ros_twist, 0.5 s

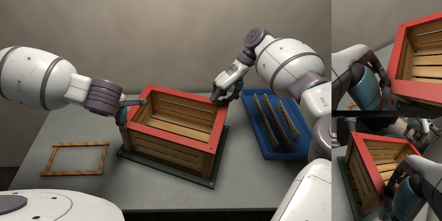R 839 -153 186, 0 -1 -100, -64 77 -1, 9, tips 24 36 133, 27 77 134, 9 54 86. L 613 179 184, -2 0 -100, -83 -56 1, 10, tips 25 -35 133, 26 -77 134, 9 -54 87. Base. Camera 191 -175 764, 65 28 -71, 36 -93 -3

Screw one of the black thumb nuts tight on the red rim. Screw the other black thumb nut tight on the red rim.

right_twist: {linear: {x: 0.003, y: -0.005, z: -0.001}, angular: {x: -0.01, y: 0.00, z: -1.66}}
right_gripper: {position: 0.000}
right_thumb: {thumb_x: 0.000, thumb_y: 0.000, thumb_z: 0.000}
right_index: {index_x: 0.000, index_y: 0.000, index_z: 0.000}
right_middle: {middle_x: 0.000, middle_y: 0.000, middle_z: -0.008}
left_twist: {linear: {x: 0.004, y: -0.002, z: 0.000}, angular: {x: -0.01, y: -0.02, z: -1.66}}
left_gripper: {position: 0.000}
left_thumb: {thumb_x: -0.001, thumb_y: -0.005, thumb_z: -0.001}
left_index: {index_x: 0.002, index_y: 0.008, index_z: -0.002}
left_middle: {middle_x: 0.000, middle_y: -0.001, middle_z: -0.011}
cmd_vel: {linear: {x: 0.000, y: 0.000}, angular: {z: 0.000}}
